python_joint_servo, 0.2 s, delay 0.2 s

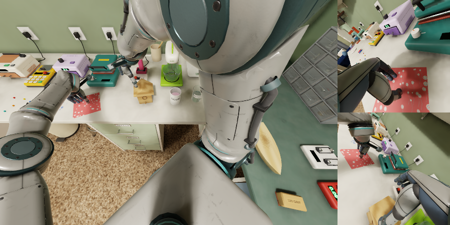R joints 169 -12 -5 115 41 -24 -22, 549 -192 934, 0 0 -100, 100 0 0, 93, tips 15 -10 122, 21 103 119, 4 105 123, -13 105 119, -28 101 98. L joints 99 -5 46 33 85 65 -136, 751 43 777, -5 -2 -100, -94 -34 5, 32, tips 15 -25 122, 21 -71 123, 4 -71 123, -12 -72 120, -28 -73 108. Torso joints 664. Camera 101 -46 1306, 40 -36 -85, -67 -74 0
right.servo_j([2.952, -0.201, -0.096, 2.002, 0.715, -0.423, -0.383])
right.gripper.move(0.093)
right.move_thumb(0.015, -0.010, 0.122)
right.move_index(0.021, 0.103, 0.119)
right.move_middle(0.004, 0.105, 0.123)
right.move_ring(-0.013, 0.105, 0.119)
right.move_little(-0.028, 0.101, 0.098)
left.servo_j([1.722, -0.081, 0.808, 0.577, 1.484, 1.130, -2.379])
left.gripper.move(0.032)
left.move_thumb(0.015, -0.025, 0.122)
left.move_index(0.021, -0.071, 0.123)
left.move_middle(0.004, -0.071, 0.123)
left.move_ring(-0.012, -0.072, 0.120)
left.move_little(-0.028, -0.073, 0.108)
torso.move(0.664)

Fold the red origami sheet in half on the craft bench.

right.servo_j([2.950, -0.202, -0.096, 2.000, 0.715, -0.424, -0.382])
left.servo_j([1.711, -0.086, 0.810, 0.561, 1.484, 1.129, -2.386])
left.gripper.move(0.031)
left.move_thumb(0.015, -0.024, 0.122)
left.move_little(-0.028, -0.074, 0.108)
